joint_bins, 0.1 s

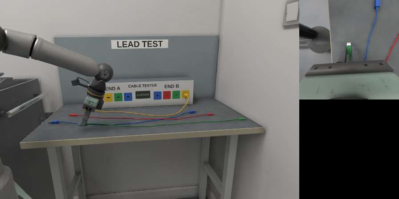R joints -68 57 -72 108 -112 -90 15, 439 223 40, -30 30 -91, 71 70 0, 15. Torso joints 426. Camera 13 -432 334, 78 57 -27, 59 -81 -2

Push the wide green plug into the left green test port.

122 128 127 127 131 128 134 0 128
